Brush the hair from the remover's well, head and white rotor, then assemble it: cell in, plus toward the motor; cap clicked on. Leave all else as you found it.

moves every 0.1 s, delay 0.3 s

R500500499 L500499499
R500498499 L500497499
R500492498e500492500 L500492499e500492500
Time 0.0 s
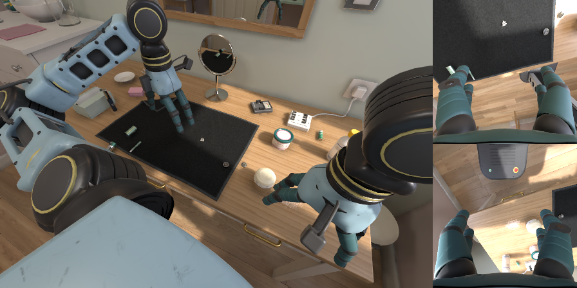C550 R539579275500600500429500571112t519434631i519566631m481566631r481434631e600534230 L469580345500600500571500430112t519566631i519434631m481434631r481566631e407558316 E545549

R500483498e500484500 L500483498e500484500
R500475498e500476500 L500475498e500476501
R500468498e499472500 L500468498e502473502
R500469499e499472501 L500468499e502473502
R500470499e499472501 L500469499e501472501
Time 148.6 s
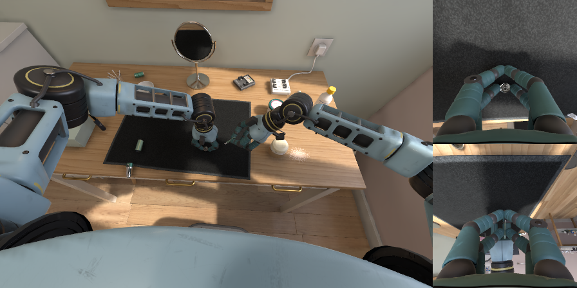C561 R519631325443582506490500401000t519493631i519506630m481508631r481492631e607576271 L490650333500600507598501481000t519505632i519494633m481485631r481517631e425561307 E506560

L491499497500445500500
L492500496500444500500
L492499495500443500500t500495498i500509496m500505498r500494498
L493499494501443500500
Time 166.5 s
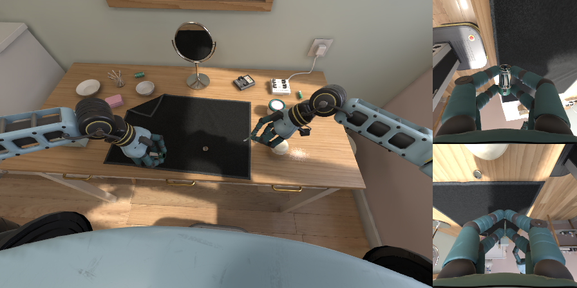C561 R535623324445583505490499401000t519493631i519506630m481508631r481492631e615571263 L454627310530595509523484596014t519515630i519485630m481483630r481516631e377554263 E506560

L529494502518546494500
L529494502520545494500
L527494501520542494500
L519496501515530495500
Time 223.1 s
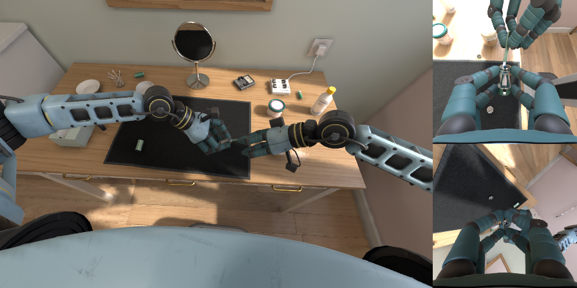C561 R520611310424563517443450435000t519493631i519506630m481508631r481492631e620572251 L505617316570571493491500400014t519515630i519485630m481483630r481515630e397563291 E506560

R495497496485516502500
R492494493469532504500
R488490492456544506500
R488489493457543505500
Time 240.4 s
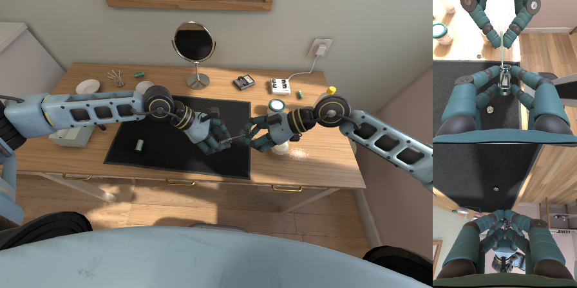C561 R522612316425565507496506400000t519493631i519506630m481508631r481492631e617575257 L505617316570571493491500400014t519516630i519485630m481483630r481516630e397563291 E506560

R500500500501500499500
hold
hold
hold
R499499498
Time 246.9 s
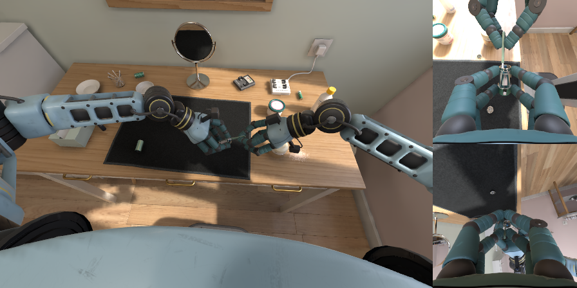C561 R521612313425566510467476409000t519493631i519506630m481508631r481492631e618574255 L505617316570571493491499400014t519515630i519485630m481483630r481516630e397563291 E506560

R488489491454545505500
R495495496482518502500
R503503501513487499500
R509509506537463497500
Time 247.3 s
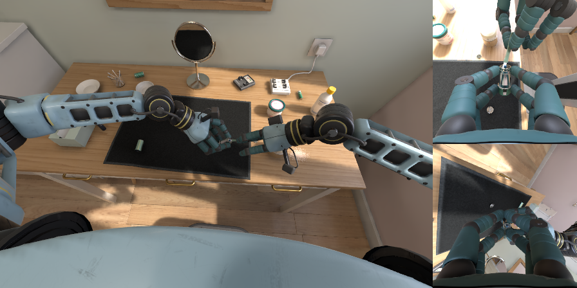C561 R518609307429569513430432479000t519493631i519506630m481508631r481492631e619571255 L505617316570571493491500400014t519515630i519485630m481483630r481516630e397563291 E506560

R511510510548452495500
R510508515552449495500
R507505517553448495500
R504502518554448495500
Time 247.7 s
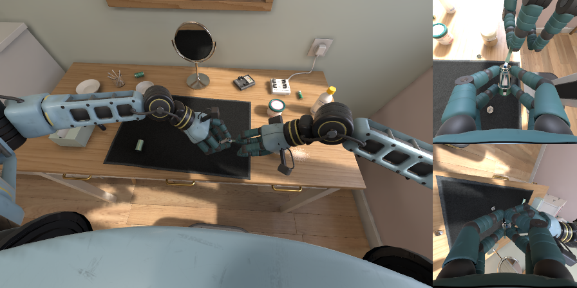C561 R519610308428568513433436463000t519493631i519506630m481508631r481492631e619572254 L505617316570571493491500400014t519515630i519485630m481483630r481516630e397563291 E506560

R502500516548453495500
R501500505520481498500
R499500493487514501500
R498499484462539503500
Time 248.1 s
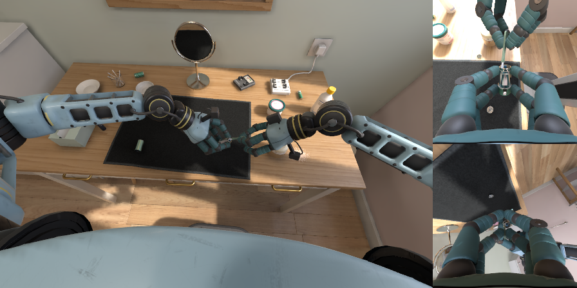C561 R521612313425565509466474410000t519493631i519506630m481508631r481492631e618573255 L505617316570571493491500400014t519515630i519485630m481483630r481516630e397563291 E506560

R495497481451549505500
R493495481447552505500
R490492483447552506500
R488489487448551506500
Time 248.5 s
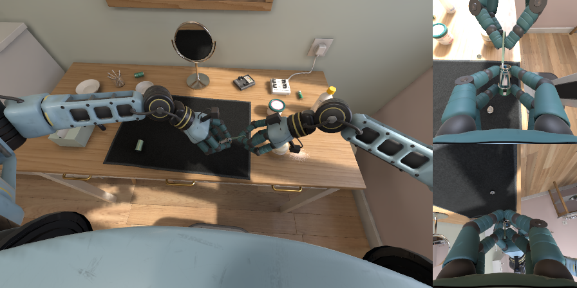C561 R521612313425566510467476409000t519493631i519506630m481508631r481492631e618573255 L505617316570571493491499400014t519515630i519485630m481483630r481516630e397563291 E506560

R487488491452547505500e496497511
R490491495466533504500
R495495497481518502500
hold
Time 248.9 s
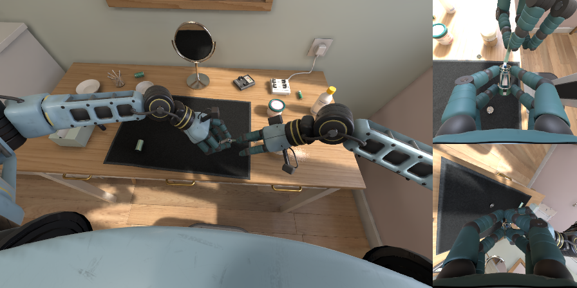C561 R518609307429569513430431480000t519493631i519506630m481508631r481492631e619572255 L505617316570571493491500400014t519515630i519485630m481483630r481516630e397563291 E506560

hold
hold
hold
R504504501516484499500
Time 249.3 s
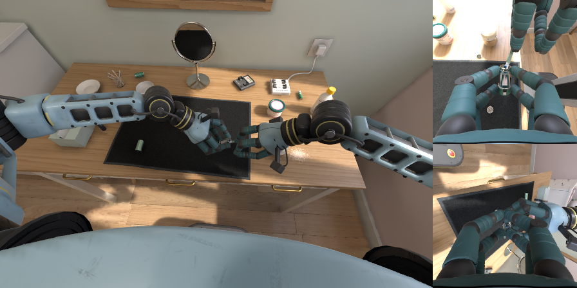C561 R516608306430570513431429512000t519493631i519506630m481508631r481492631e618571256 L505617316570571493491500400014t519515630i519485630m481483630r481516630e397563291 E506560

R508508503532469497500
R511511507545456495500
R512510510551451495500
R510508515553448495500
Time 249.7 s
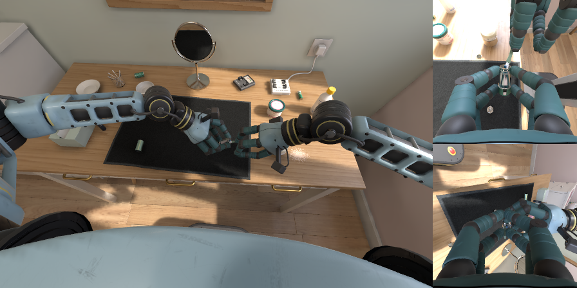C561 R517609307429569513430429492000t519493631i519506630m481508631r481492631e619571255 L505617316570571493491500400014t519515630i519485630m481483630r481516630e397563291 E506560

R507505517554447494500
R504503518554447494500
R502500517554448495500
R502497515551451495500
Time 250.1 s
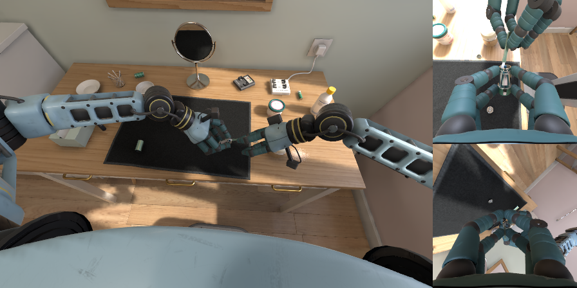C561 R521611311426566511448454428000t519493631i519506630m481508631r481492631e619572254 L505617316570571493491500400014t519515630i519485630m481483630r481516630e397563291 E506560

R502494513547454495500
R503489513545457495500
R504486511541460496500
R504488507529472497500
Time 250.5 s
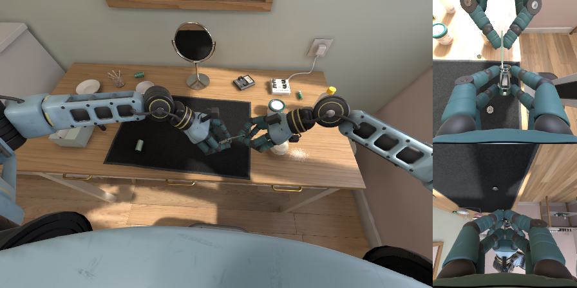C561 R522612316425565506501511401000t519493631i519506630m481508631r481492631e617575257 L505617316570571493491500400014t519515630i519485630m481483630r481516630e397563291 E506560

R502493503516485499500
hold
R500499499
hold
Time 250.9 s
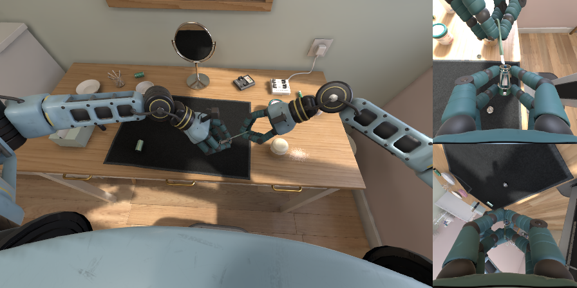C561 R523608320426567503542550424000t519493631i519506630m481508631r481492631e614575261 L505617316570571493491500400014t519515630i519485630m481483630r481516630e397563291 E506560

hold
R506495498501499500500
R511491497503497499500
R511493496514489499500
R506500495525479498500
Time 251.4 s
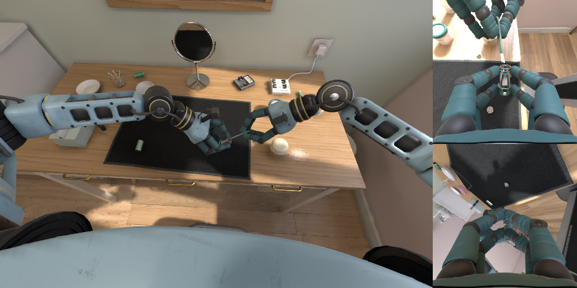C561 R523608320425566503542551425000t519493631i519506630m481508631r481492631e614575261 L505617316570571493491500400014t519515630i519485630m481483630r481516630e397563291 E506560

R501507495533472498500
R498510495536469498500
R497512495537469498500
R497513494537469498500
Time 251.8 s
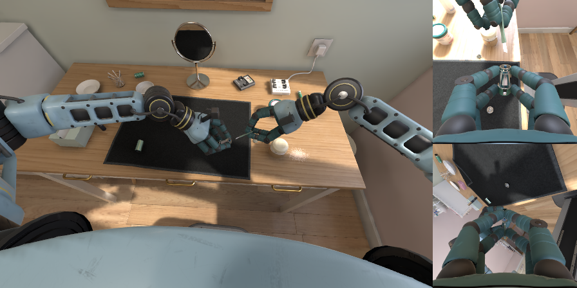C561 R526606319426567504553562442000t519493631i519506630m481508631r481492631e616575258 L505617316570571493491500400014t519515630i519485630m481483630r481516630e397563291 E506560

R497513494537469498500
R497513494537469497500
R497512495538469497500
R497512495538468498500
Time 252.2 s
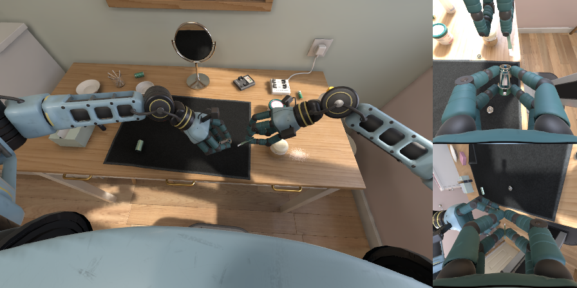C561 R526610318426567505566574487000t519493631i519506630m481508631r481492631e616576257 L505617316570571493491500400014t519515630i519485630m481483630r481516630e397563291 E506560

R497512494537468498500
R497513494537468498500e500504496
R497513494537469498500
R497513495538469498500
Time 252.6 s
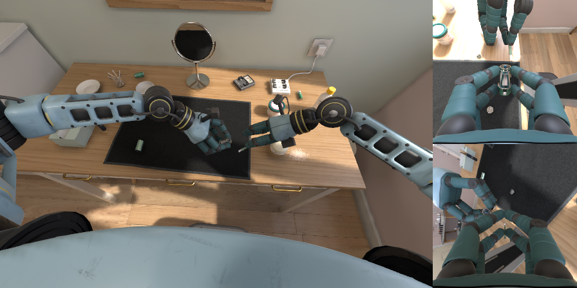C561 R525614316425566507562566543000t519493631i519506630m481508631r481492631e616578255 L505617316570571493491500400014t519515630i519485630m481483630r481516630e397563291 E506560

R497512495538469498500
R496513495536470497500
R494513496528477498500
R491513497518485498500
